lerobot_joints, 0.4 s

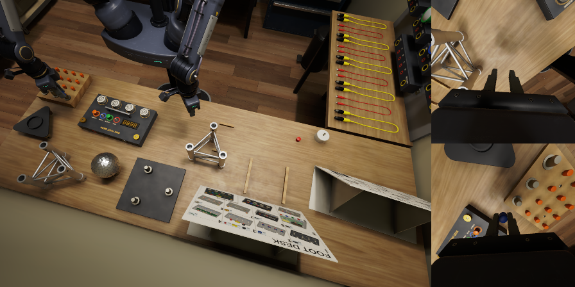R joints -1 38 -18 107 -15 33 48, 439 -286 118, 0 1 -100, -75 -67 0, 18. L joints 22 27 12 117 -42 39 -28, 391 282 149, 0 0 -100, -78 -63 0, 26. Torso joints 579. Base. Camera 811 473 858, -39 -7 -92, -25 97 3
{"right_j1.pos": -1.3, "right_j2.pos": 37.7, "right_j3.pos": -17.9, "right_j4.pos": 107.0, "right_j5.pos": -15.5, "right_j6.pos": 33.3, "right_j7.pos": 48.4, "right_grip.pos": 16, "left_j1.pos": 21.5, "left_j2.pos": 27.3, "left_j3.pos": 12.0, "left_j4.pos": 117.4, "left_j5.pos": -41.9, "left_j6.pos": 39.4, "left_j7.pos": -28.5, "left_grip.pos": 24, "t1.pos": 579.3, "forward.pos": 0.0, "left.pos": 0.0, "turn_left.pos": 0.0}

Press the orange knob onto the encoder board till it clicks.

{"right_j1.pos": -1.3, "right_j2.pos": 37.7, "right_j3.pos": -17.9, "right_j4.pos": 107.0, "right_j5.pos": -15.5, "right_j6.pos": 33.3, "right_j7.pos": 48.4, "right_grip.pos": 0, "left_j1.pos": 21.5, "left_j2.pos": 27.4, "left_j3.pos": 11.9, "left_j4.pos": 117.3, "left_j5.pos": -41.9, "left_j6.pos": 39.4, "left_j7.pos": -28.5, "left_grip.pos": 24, "t1.pos": 579.3, "forward.pos": 1.3, "left.pos": 37.8, "turn_left.pos": 0.0}
